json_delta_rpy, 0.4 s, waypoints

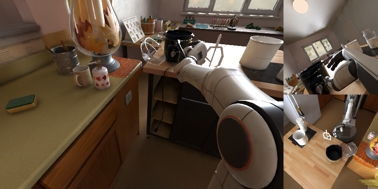R 788 -107 1061, 96 14 -25, 22 -92 34, 35, tips 21 38 176, 34 95 178, 9 95 178, -14 58 94, -31 55 85. Base. Head 0 38. Camera 28 156 1314, 79 0 -62, 0 -100 0

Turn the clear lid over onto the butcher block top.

{"arm": {"position": {"x": 27.3, "y": 87.0, "z": -0.8}, "rotation": {"roll": -17.7, "pitch": 11.4, "yaw": 14.0}, "thumb": {"thumb_x": -0.1, "thumb_y": 0.5, "thumb_z": 0.4}, "index": {"index_x": 0.0, "index_y": -0.6, "index_z": 0.0}, "ring": {"ring_x": 0.0, "ring_y": 0.1, "ring_z": 0.2}, "little": {"little_x": 0.3, "little_y": 0.5, "little_z": -0.4}}}
